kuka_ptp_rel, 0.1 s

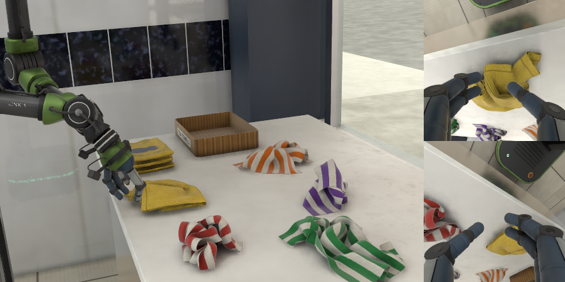R joints 12 -40 118 -17 -40 -125, 280 -247 127, 20 24 -95, -63 78 6, 30, tips 0 -24 146, 12 23 147, -12 22 147. L joints -66 -12 92 -39 -95 -34, 297 -18 81, 34 -20 -92, 35 93 -7, 37, tips 0 28 145, 12 -27 146, -12 -27 146. Torso joints 841. Base. Camera 137 -1485 644, 27 91 -30, 95 -30 -5

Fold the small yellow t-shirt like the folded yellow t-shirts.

R: PTP_REL {A1 -0.05, A2 -0.01, A3 0.01, A4 -0.05, A5 -0.01, A6 0.08}
R: GRIP(30.0)
L: PTP_REL {A1 0.27, A2 0.73, A3 -1.76, A4 -0.01, A5 0.86, A6 1.08}
L: GRIP(37.5)
